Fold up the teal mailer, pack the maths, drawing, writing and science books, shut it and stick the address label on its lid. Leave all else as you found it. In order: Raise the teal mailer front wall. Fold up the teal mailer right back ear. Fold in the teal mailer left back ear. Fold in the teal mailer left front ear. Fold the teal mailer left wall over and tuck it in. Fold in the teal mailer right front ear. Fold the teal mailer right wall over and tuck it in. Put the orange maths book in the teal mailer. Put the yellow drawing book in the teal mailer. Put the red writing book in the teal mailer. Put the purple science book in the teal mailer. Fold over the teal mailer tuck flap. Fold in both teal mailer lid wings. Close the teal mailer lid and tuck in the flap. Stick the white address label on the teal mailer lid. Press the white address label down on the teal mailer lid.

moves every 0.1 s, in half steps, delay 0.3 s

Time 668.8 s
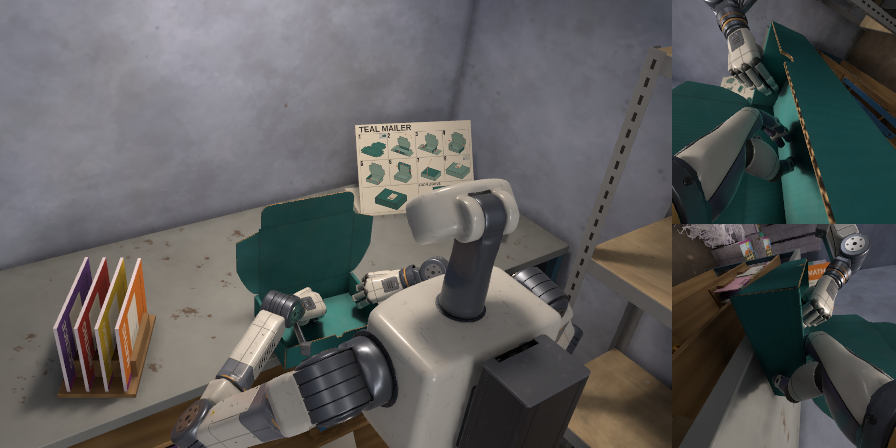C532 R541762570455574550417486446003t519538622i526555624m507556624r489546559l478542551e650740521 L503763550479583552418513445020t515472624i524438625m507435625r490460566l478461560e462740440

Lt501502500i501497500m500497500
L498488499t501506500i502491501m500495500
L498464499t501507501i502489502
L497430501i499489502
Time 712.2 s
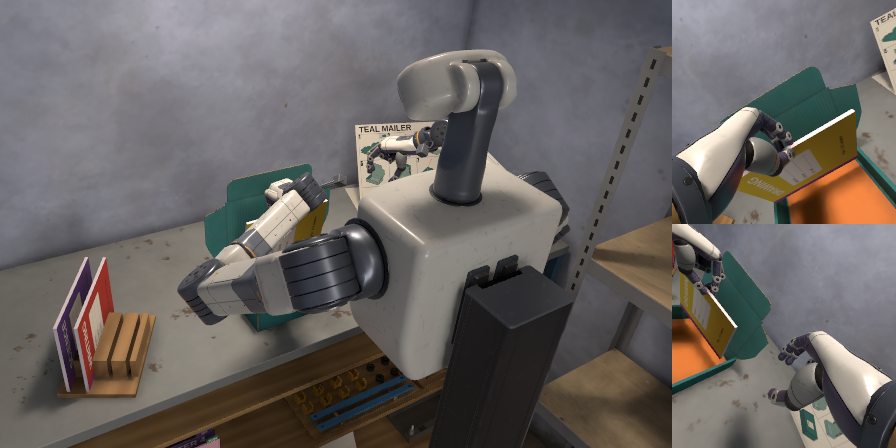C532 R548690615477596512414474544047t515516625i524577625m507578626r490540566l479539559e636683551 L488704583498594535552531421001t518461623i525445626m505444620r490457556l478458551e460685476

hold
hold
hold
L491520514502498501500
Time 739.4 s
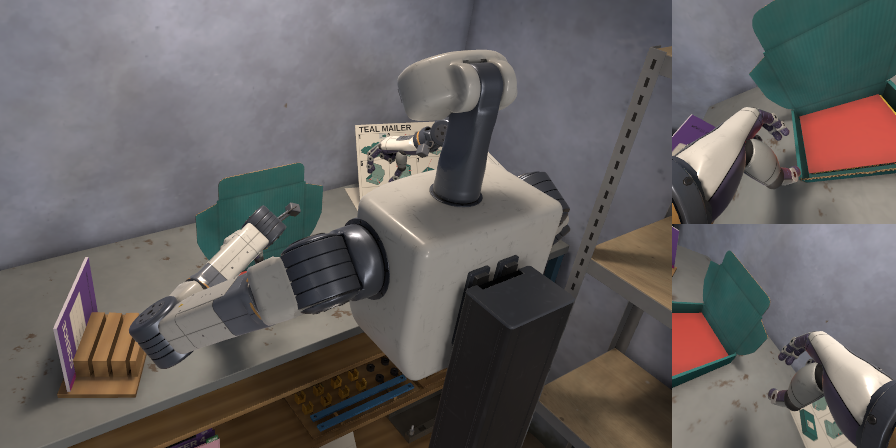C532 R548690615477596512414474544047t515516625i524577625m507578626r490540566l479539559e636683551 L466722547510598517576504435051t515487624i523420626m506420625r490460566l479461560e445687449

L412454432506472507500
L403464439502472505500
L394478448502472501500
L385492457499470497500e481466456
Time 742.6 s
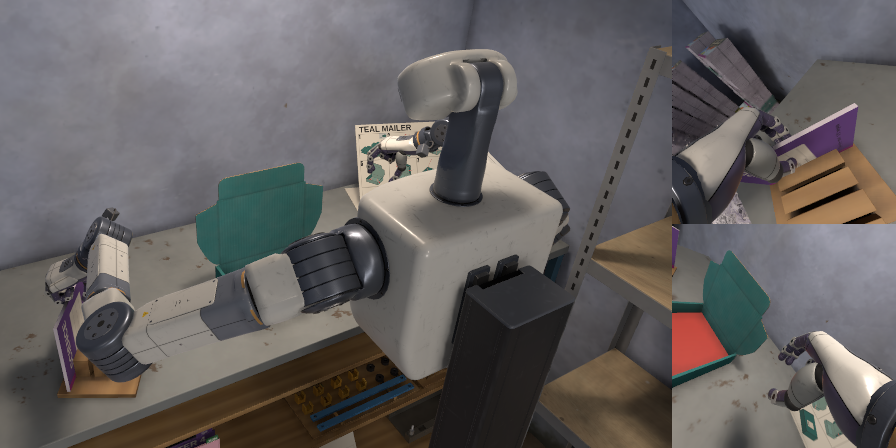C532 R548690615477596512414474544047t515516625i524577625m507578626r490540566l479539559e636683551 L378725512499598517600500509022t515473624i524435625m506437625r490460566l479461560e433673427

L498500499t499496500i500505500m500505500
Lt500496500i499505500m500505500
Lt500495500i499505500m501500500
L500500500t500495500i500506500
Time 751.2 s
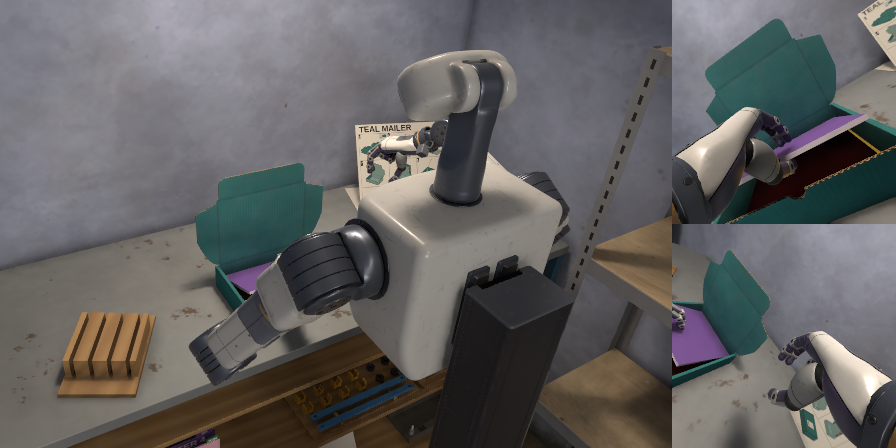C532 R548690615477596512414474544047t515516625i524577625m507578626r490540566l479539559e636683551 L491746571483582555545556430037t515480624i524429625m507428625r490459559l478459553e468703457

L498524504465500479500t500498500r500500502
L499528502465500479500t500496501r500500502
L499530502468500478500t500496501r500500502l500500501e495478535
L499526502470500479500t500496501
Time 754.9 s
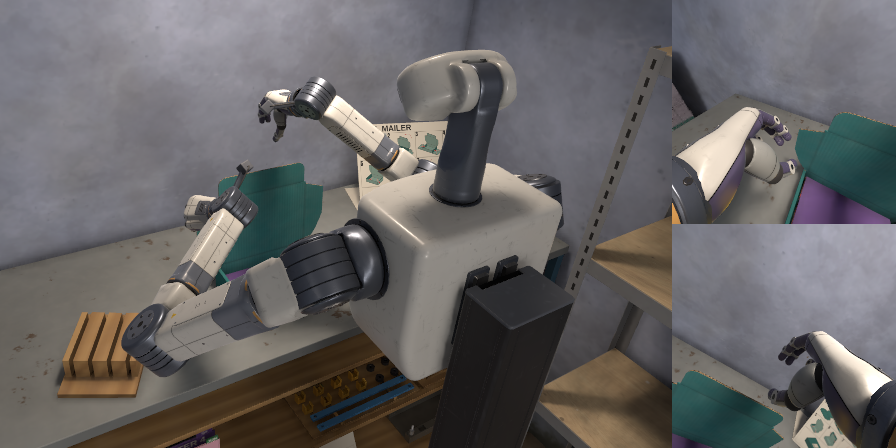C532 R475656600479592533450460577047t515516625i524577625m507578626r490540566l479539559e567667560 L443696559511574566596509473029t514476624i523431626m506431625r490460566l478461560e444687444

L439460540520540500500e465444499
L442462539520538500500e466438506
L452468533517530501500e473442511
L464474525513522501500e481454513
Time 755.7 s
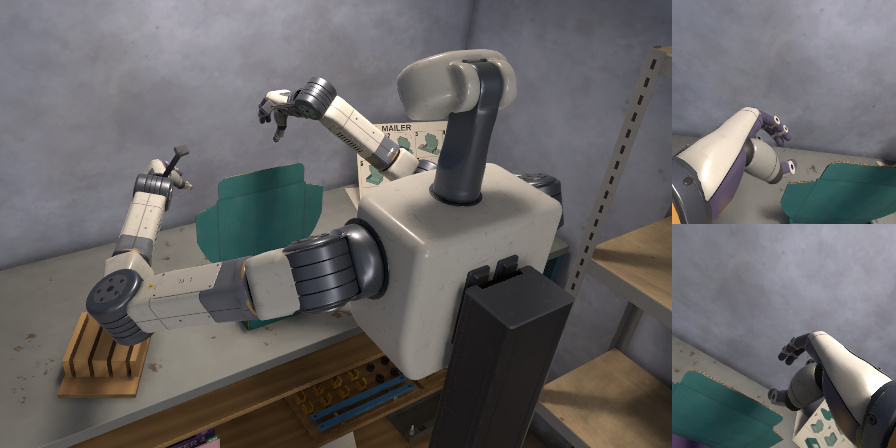C532 R475656600479592533450460577047t515516625i524577625m507578626r490540566l479539559e568667560 L425682573541559569576520438029t514476624i523431626m506431625r490460566l478461560e432669442

hold
hold
hold
L502502501
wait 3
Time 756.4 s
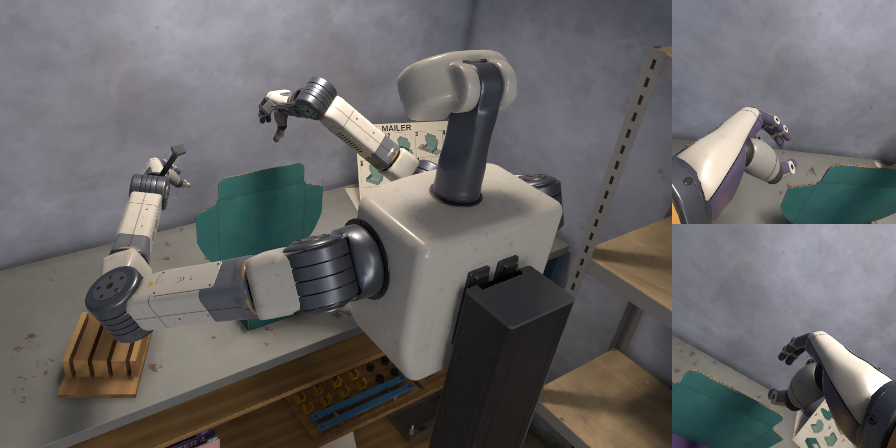C532 R475656600479592533450460577047t515516625i524577625m507578626r490540566l479539559e568667560 L424681574542558570575521437029t514476624i523431626m506431625r490460566l478461560e432668443

R500504500 L500504500
R500516500e500516500 L500514500e500514500
R500532500e500532500 L500532500e500530500
R499548502e500546500 L499548502e500544500
R499558502e503554499 L497558501e502550501
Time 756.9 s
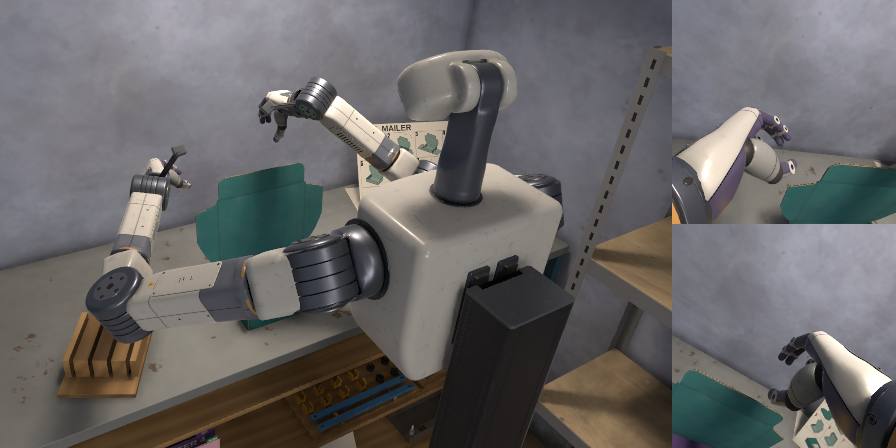C532 R475656600479592533450460577047t515516625i524577625m507578626r490540566l479539559e568667560 L424682574542558570575521437029t514476624i523431626m506431625r490460566l478461560e432668443

R499554502e501552498 L499554502e502550501
R500550500e501548498 L500550500e500548500
R501542498e500544500 L501542498e500544500
R501542498e500542500 L501542498e500542500
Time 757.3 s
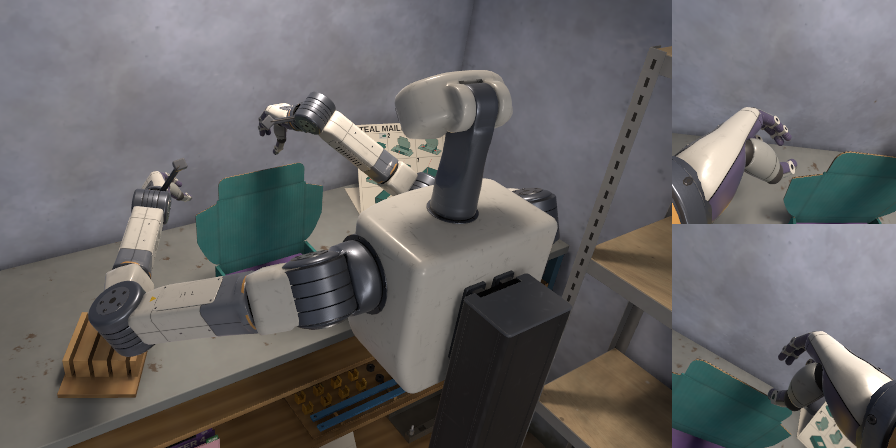C532 R475666600479592533450461577047t515516625i524577625m507578626r490540566l479539559e568675560 L424691574542558569575521437029t514476624i523431626m506431625r490460566l478461560e432675443

R500540500e500540500 L500540500e500542500
R499540502e499540502 L500542500e499542502
R499536502e497540501 L500536500e497542501
R500526500e496530503 L500524500e497534501
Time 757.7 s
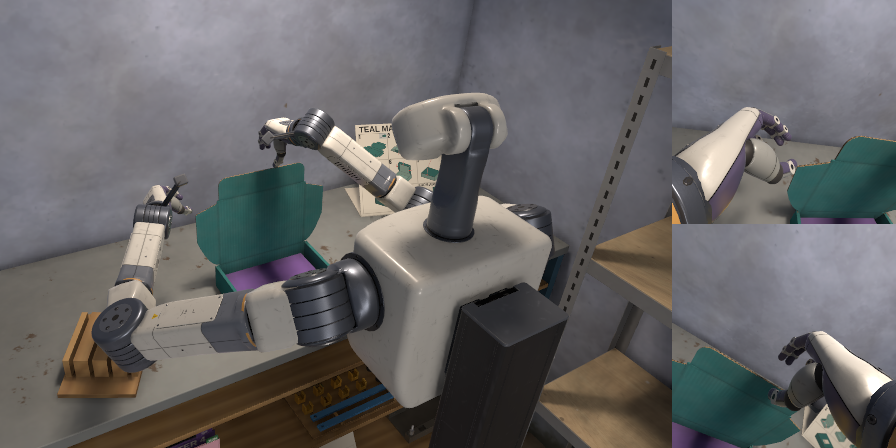C532 R475674600479592533450460577047t515516625i524577625m507578626r490540566l479539559e568684559 L424699574542558570575521437029t514476624i523431626m506431625r490460566l478461560e432684443

hold
hold
hold
hold
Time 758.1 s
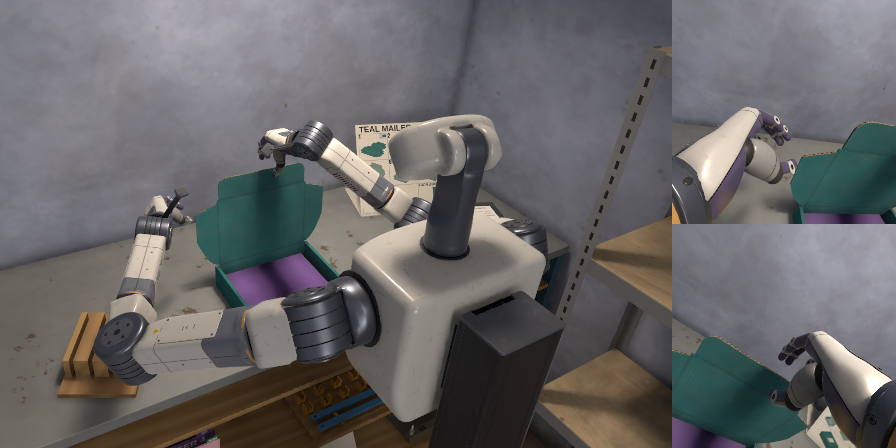C532 R475681600479592533450460577047t515516625i524577625m507578626r490540566l479539559e568691560 L424706574542558570575521437029t514476624i523431626m506431625r490460566l478461560e432692443

hold
R496512505500502500500t500505500i500495500m500494500
R494522508t500506500
R492536512i500495500m500494500
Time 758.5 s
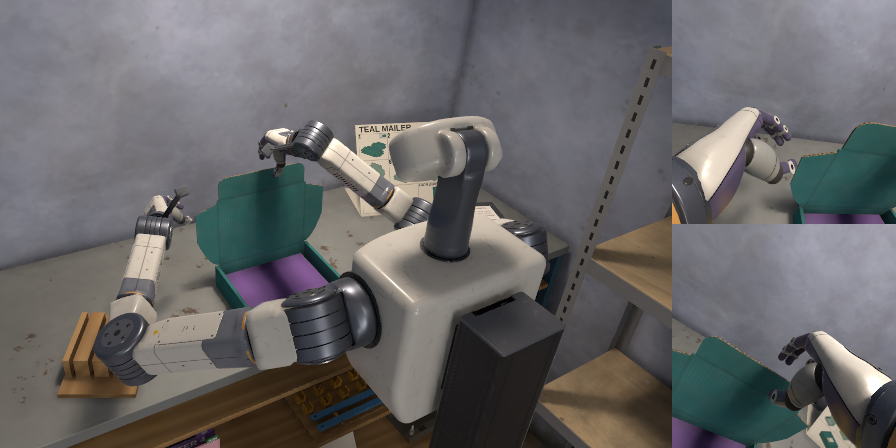C532 R475681600479592533450460577047t515516625i524577625m507578626r490540566l479539559e568692560 L424706574542558570575521437029t514476624i523431626m506431625r490460566l478461560e432693443

R491540515t500505500i500495500m500494500
R491542515t500505500i500495500m500494500
R490538513499500502500t500505500i500495500m500494500
R494528508t500506500i500495500m500494500
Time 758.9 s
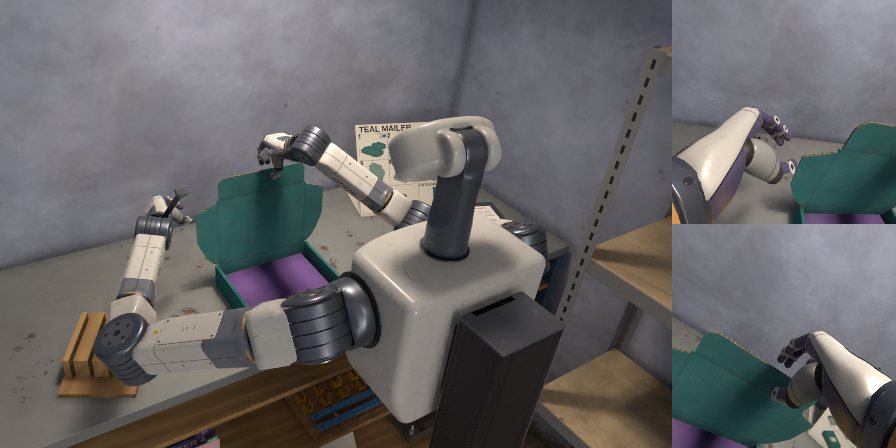C532 R474686602479592533451461578036t515521625i524572625m507572626r490540566l479539559e568693559 L424706574542558570575521437029t514476624i523431626m506431625r490460566l478461560e432693443

R496516505t500506500i500495500m500494500
R498506504t499506500i500495500m500494500
Rt499505500i500495500m500494500
R501502498505500503500t500506500i500495500m500494500
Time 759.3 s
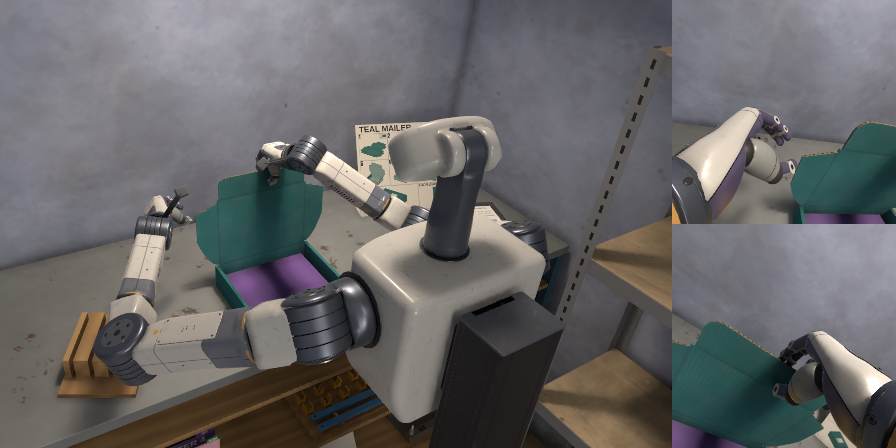C532 R473692604479592533451461578022t516528625i524566625m507564626r490540566l479539559e568696558 L424706574542558570575521437029t514476624i523431626m506431625r490460566l478461560e432693443

R504504495510500507500t500506500i500495500m500494500
R507506490519500511500t500506500i500495500m500494500
R510506489525500516500t500506499i500494500m500495499
R509508485529500518500t500501499i500494500m500498499
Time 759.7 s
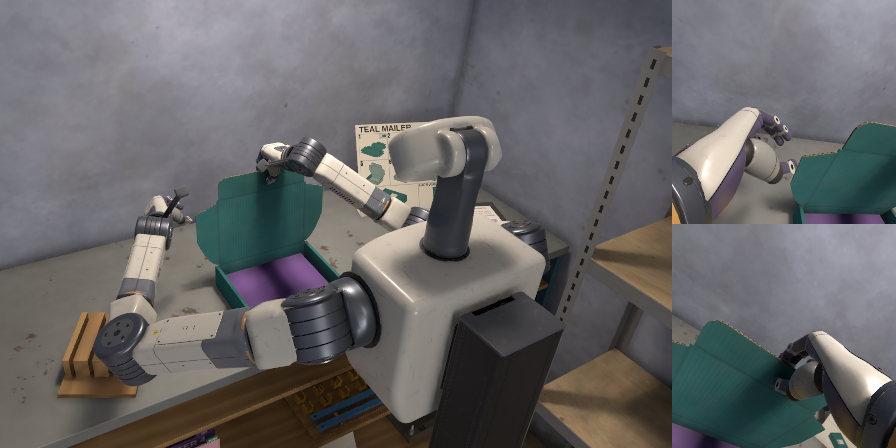C532 R472693604478591535451458577008t515535625i524559626m507556626r490540566l479539559e568697558 L424706574542558570575521437029t514476624i523431626m506431625r490460566l478461560e432693443

R509510485531500519500t501515495i498493497m499493496r500500499l500501499
R509514485533500520500t503528488i496487494m498488493r500500497l500500498e540542486
R509516486532500522500t505538481i496483491m498484491l501500497e541542484
R510514487532500522500i497485493m499484490r500500497l501500497e535540481
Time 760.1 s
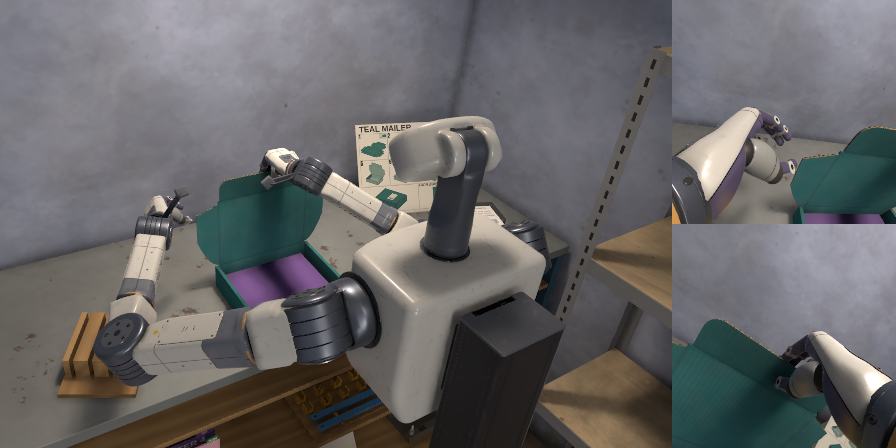C532 R474693602468581549457441568004t515535625i525556627m507552626r490540566l479539559e574704556 L424706574542558570575521437029t514476624i523431626m506431625r490460566l478461560e432693443

R508516488532500522500m500483490r500500497e531542477
R507518490535500521500i496487494r500500497l501500498e527540475
R506520492535500521500r500500497l500500498e526538473
R506522492535500521500e522534473
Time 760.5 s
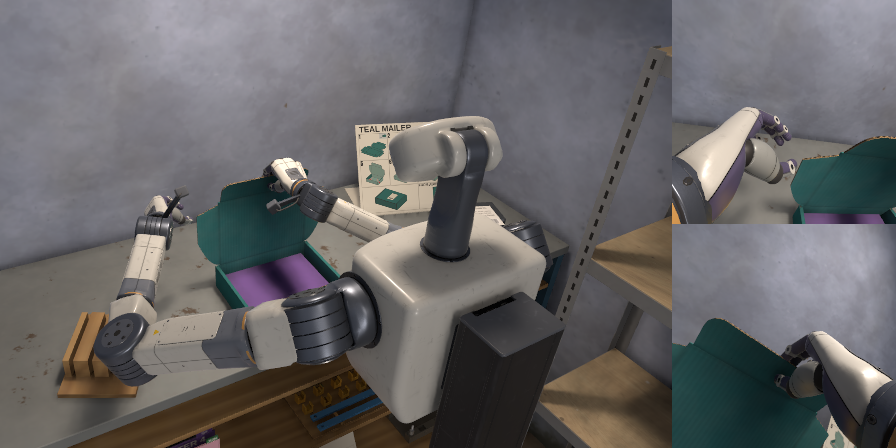C532 R476694600458564565466423554000t515539624i524553624m506552625r490540563l479539556e581711553 L424706574542558570575521437029t514476624i523431626m506431625r490460566l478461560e432693443

R505526494533500520500t505533483i496486494r500501497l500501498
R503528495533500520500
R502530496533500520500
R502530496533500520500i497485493m499482489r499501498l500501499
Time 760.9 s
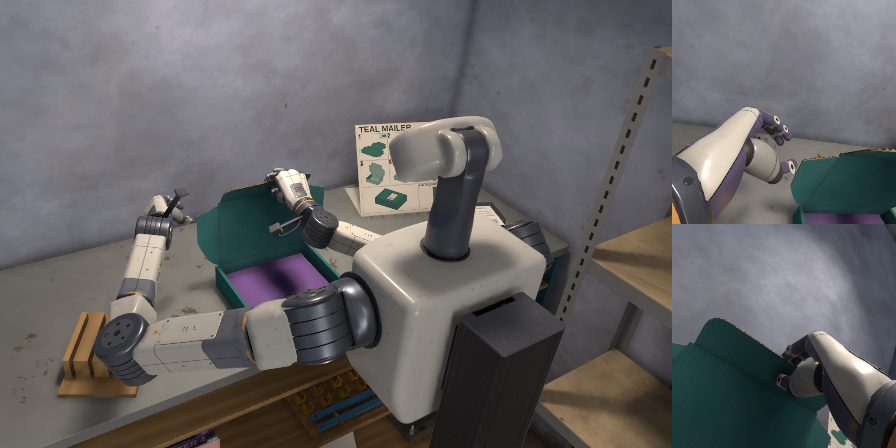C532 R477696598451542577478409536000t515540624i524554624m505552626r490540560l479539554e586718548 L424706574542558570575521437029t514476624i523431626m506431625r490460566l478461560e432693443

R502532496531500519500
R501528498525500516500
R498524499520500514500t504530484m498480488r500501499l500501499
R497518501
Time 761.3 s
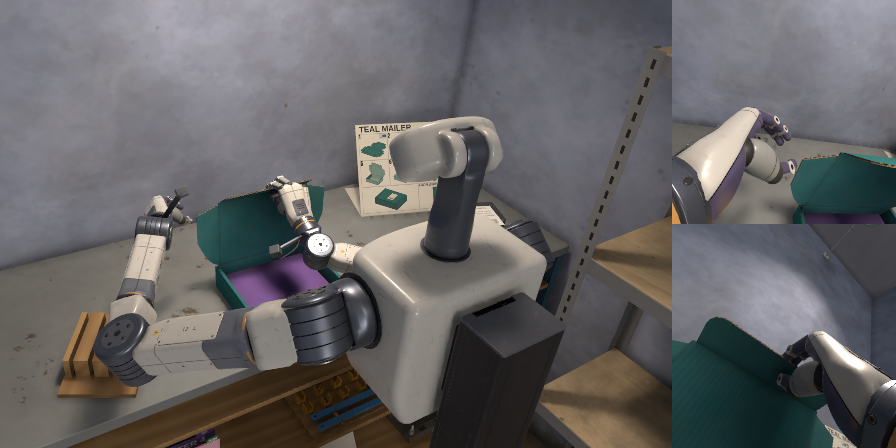C532 R478698596447517583491402515000t515541624i524554625m506553626r490541557l479541552e588722545 L424706573542558570575521437029t514476624i523431626m506431625r490460566l478461560e432693443

R496514503504500502500
R496512503
hold
hold
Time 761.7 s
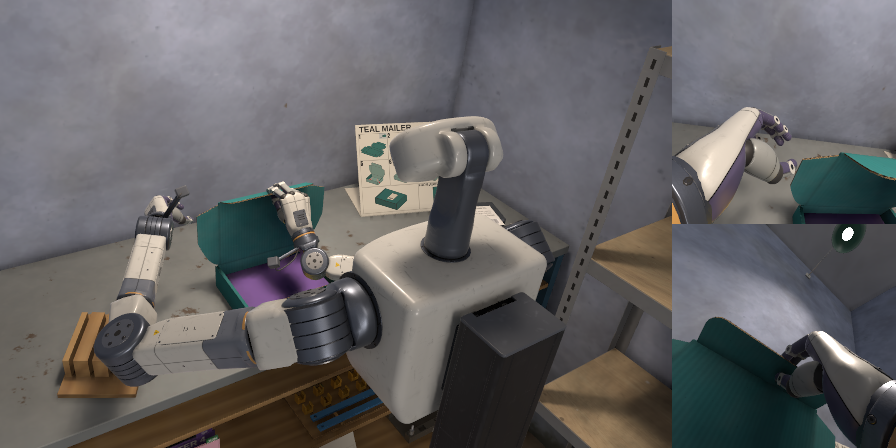C532 R478699596446503584499400503000t515542623i525554625m507554626r490542556l478542551e587722544 L424706574542558570575521437029t514476624i523431626m506431625r490460566l478461560e432693443

R498516499t502516494i497492497m499489495
R500524496t501500500i500499500m500499500
R502532496t500498500i500502500m500502500
R499540497t500495500i501503499m500502499
R497544501t499488501i500507499m499508498r500499502l500499501
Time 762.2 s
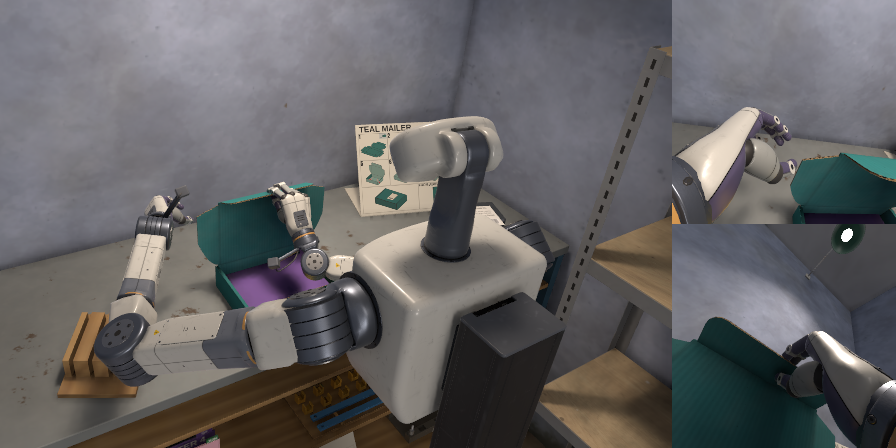C532 R478700595446503584499400502000t515542623i524555625m507555627r490542556l478542551e587722544 L424706574542558570575521437029t514476624i523431626m506431625r490460566l478461560e432693443

R495546502t500485501i500510498m499511496r500497503l501497503
R494546504i499508498m499507495r500499506l500499504
R495544506i497502498m499501496r500500504l500499503
R494542508i496496499m499494497r500499503l500501504
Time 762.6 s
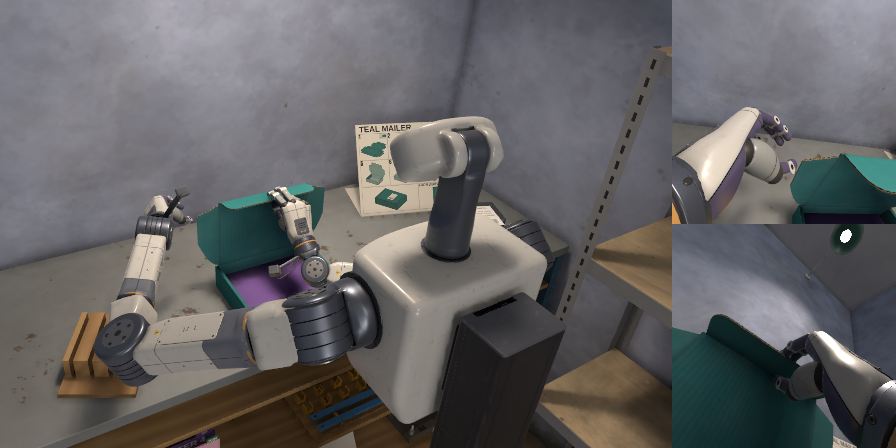C532 R479705594446502584499400502019t515534624i526569626m507569628r490541557l478541552e587723543 L425706574542558570575521437029t514476624i523431626m506431625r490460566l478461560e432693443

R492538512i497493499m499490498r500500502
R491532514t500499500i498491500m500488498r500500502
R494526513i499489500m500486498r500500502l500500501
R496520509i499489499m501485497r500500502
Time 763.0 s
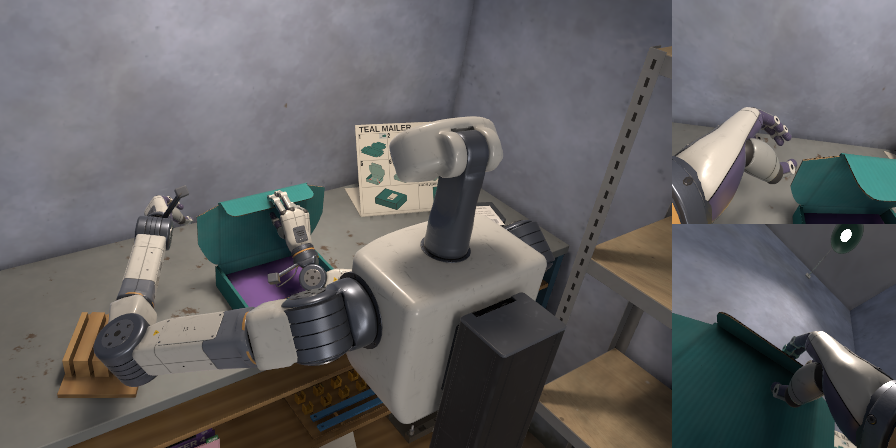C532 R478711595446502584499400502039t515526624i523579625m506579625r490540562l478540556e586724542 L424706573542558570575521437029t514476624i523431626m506431625r490460566l478461560e432693443

R499508506i500490499m500486497r500500502l500499501
R502476501496500498500i500492499m500489498
R504444500493500497500
R504416511482502492500i501498500m500494499l501500501
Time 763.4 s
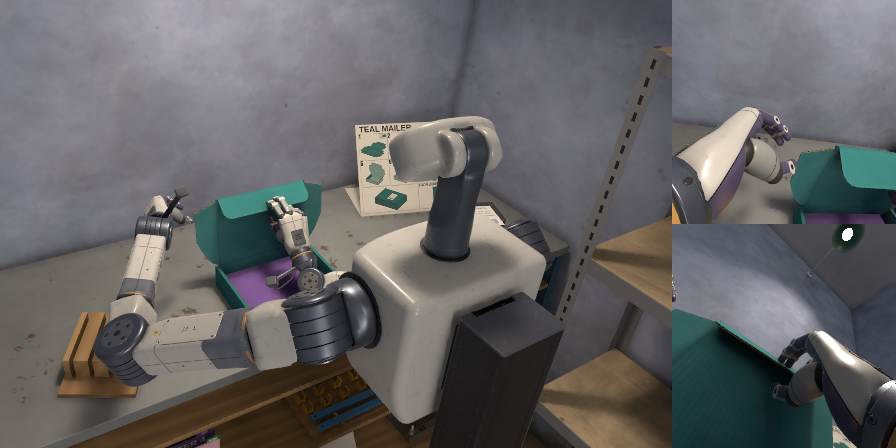C532 R477714596446503584499400502031t515525624i522571625m506571624r490540565l478540558e584724542 L424706574542558570575521437029t514476624i523431626m506431625r490460566l478461560e432693443

R507406523473500487500i501501501m500497500e520488518
R529426527465496490500i501503501m501500501e535492519
R559454525461494497500m501506502e555498515
R580476522459494503500i500502500m500507502e571502509
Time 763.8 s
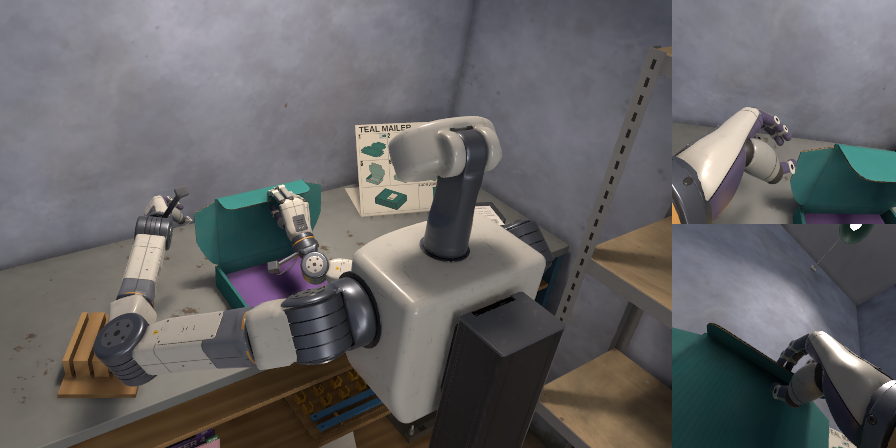C532 R478703597447512584495401511024t515525624i523565624m506562623r490540566l478539559e587724543 L424706574542558570575521437029t514476624i523431626m506431625r490460566l478461560e432693443

R587482521458494505500e576494512
R587486521458494505500e578486517
R586488523459494503500e578478521
R584488524459494503500e579470524
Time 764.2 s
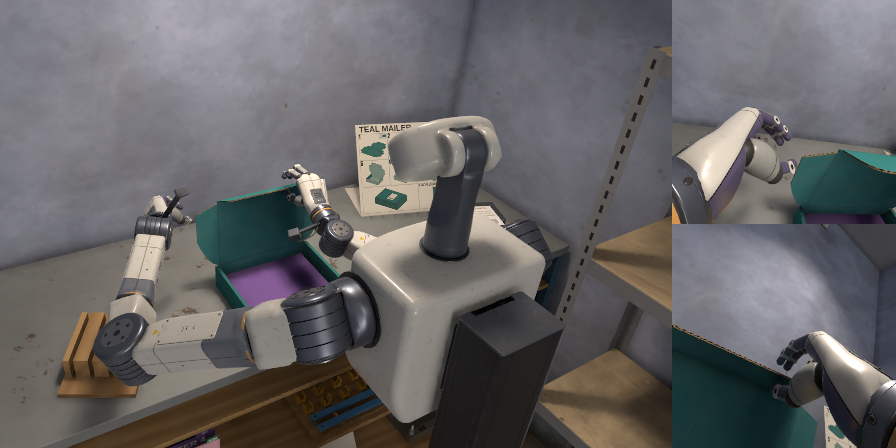C532 R489695602444534576492407536028t515525624i523568625m506567625r490540566l479540559e597723546 L424706574542558570575521437029t514476624i523431626m506431625r490460566l478461560e432693443

R581490525458494505500e579462524
R573496528458492505500
R560502533460490505500
R539512538461488508500
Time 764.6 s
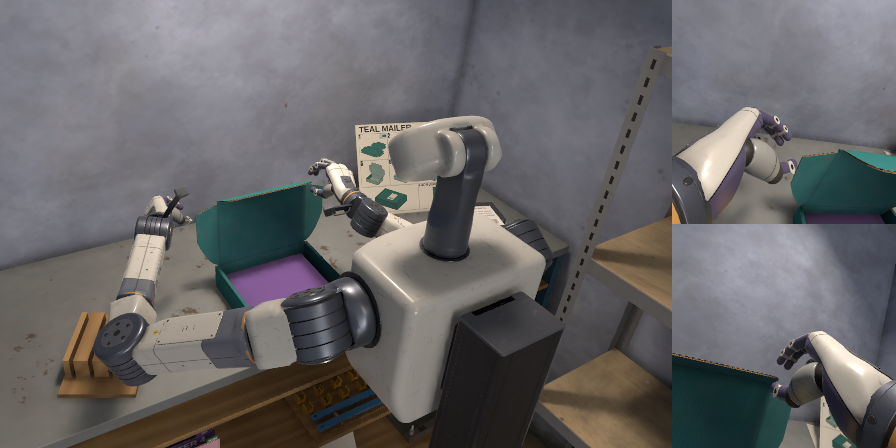C532 R506693605440551561493420560029t515525624i523569625m506568625r490540566l479540559e612719549 L424706574542558570575521437029t514476624i523431626m506431625r490460566l478461560e432693443

R521522545460486510500
R506530549462484511500 L501504503
R498534552464482512500 L505508504
R494538555464482512500 L508508506
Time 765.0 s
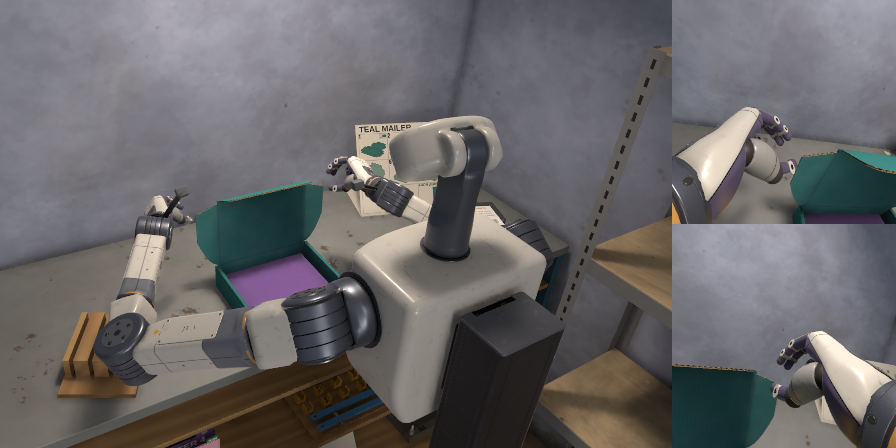C532 R516695611434562541491439578029t515525624i523569625m506568625r490540566l479540559e625711553 L424706574542558570575521437029t514476624i523431626m506431625r490460566l478461560e432693443

R492538554464482512500 L509508504500502500500
R491540553465482512500 L509508504
R491538551467482513500 L509508504
R495530544473486510500 L508508506
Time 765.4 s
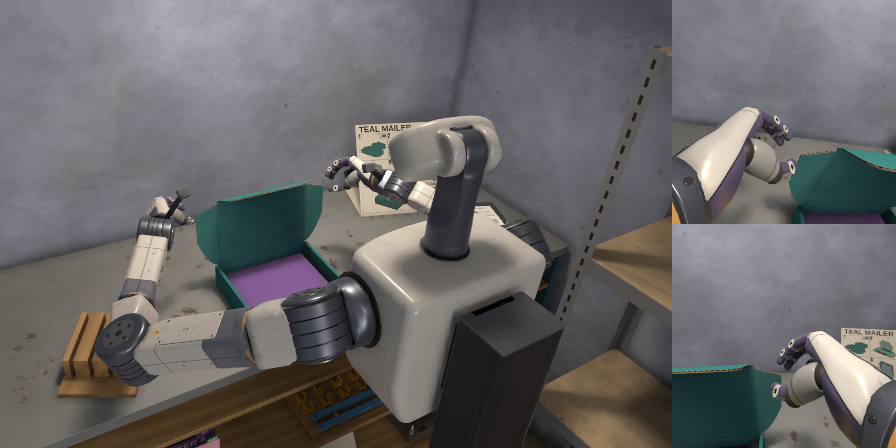C532 R515701620425564517485459590029t515525624i523569625m506568625r490540566l479540559e629705557 L425707575542558570575521437029t514476624i523431626m506431625r490460566l478461560e432693443

R497522534479490508500 L509506504
R499514517
R499506506495498502500
L500500500
